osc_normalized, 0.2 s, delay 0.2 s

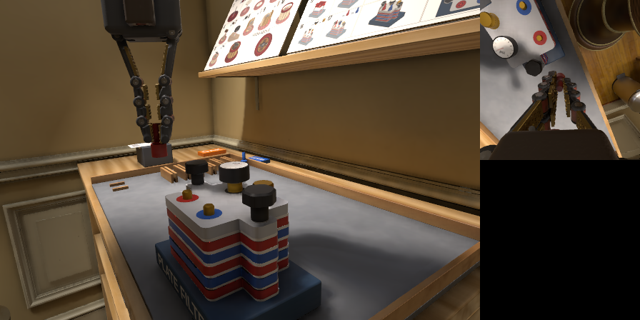R 402 109 208, 0 1 -100, -97 24 0, 10. Camera 350 -313 252, 38 90 -23, 92 -39 -4

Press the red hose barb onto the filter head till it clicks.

[0.035, -0.145, -0.062, -0.001, -0.001, -0.121, 0.90]
